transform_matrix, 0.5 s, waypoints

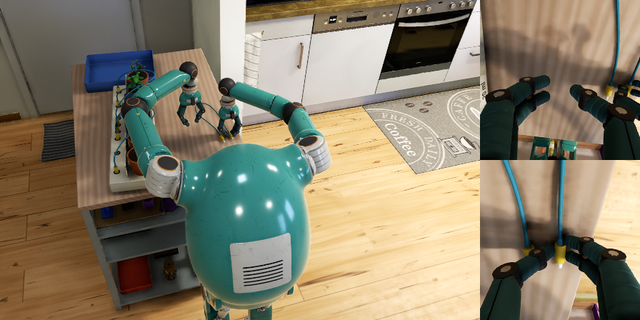R 560 -78 18, -7 -4 -100, 22 -98 3, 11, tips 0 -15 146, 12 14 147, -12 14 147. L 574 85 104, -6 1 -100, 15 -99 -2, 25, tips 0 22 145, 12 -21 146, -12 -20 147. Base. Camera -876 251 1293, 69 -18 -70, -23 -97 2
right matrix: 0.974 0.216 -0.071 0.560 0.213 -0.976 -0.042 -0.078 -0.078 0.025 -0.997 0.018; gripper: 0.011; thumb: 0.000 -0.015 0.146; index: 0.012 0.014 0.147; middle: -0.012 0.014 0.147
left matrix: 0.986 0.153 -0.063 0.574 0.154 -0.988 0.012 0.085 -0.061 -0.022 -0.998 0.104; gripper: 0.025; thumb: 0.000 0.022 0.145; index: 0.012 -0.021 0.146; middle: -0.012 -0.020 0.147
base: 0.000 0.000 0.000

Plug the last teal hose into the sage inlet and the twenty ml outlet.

right matrix: 0.974 0.215 -0.072 0.560 0.213 -0.976 -0.043 -0.078 -0.080 0.027 -0.996 0.016; gripper: 0.000; thumb: 0.000 0.015 0.129; index: 0.012 -0.010 0.136; middle: -0.012 -0.011 0.135
left matrix: 0.986 0.153 -0.064 0.574 0.154 -0.988 0.012 0.084 -0.061 -0.022 -0.998 0.104; gripper: 0.024; thumb: 0.000 0.021 0.145; index: 0.012 -0.020 0.146; middle: -0.012 -0.021 0.147
base: 0.000 0.000 -0.001
